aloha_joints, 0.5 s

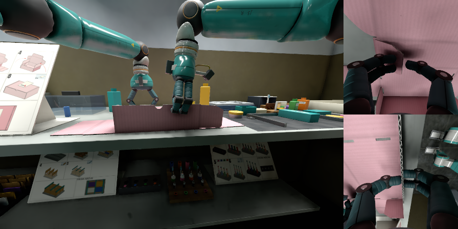R joints 114 47 -66 99 -86 89 69, 499 -13 51, -1 15 -99, -99 -15 -1, 0, tips 0 -6 125, 12 10 129, -12 10 129. L joints 119 39 -77 47 -84 92 -46, 668 120 31, -4 -3 -100, 16 -99 3, 17, tips 0 18 129, 12 -16 130, -12 -16 130. Torso joints 338. Base. Head 0 12. Camera 182 0 113, 98 0 -20, 0 -100 0
[2.079, 0.673, -1.335, 0.826, -1.467, 1.608, -0.802, 0.13, 0.000, 0.018, 0.129, 0.012, -0.016, 0.130, -0.012, -0.016, 0.130, 1.981, 0.825, -1.151, 1.727, -1.498, 1.553, 1.196, 0.00, 0.000, -0.006, 0.125, 0.012, 0.010, 0.129, -0.012, 0.010, 0.129, 0.338, 0.000, 0.000, 0.000, 0.000, 0.205]

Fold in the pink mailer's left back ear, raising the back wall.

[2.089, 0.731, -1.326, 0.887, -1.456, 1.633, -0.793, 0.17, 0.000, 0.019, 0.129, 0.012, -0.019, 0.132, -0.012, -0.018, 0.131, 1.973, 0.821, -1.159, 1.725, -1.506, 1.547, 1.194, 0.00, 0.000, 0.005, 0.117, 0.012, 0.000, 0.124, -0.012, 0.002, 0.126, 0.338, 0.000, 0.000, 0.000, 0.003, 0.205]
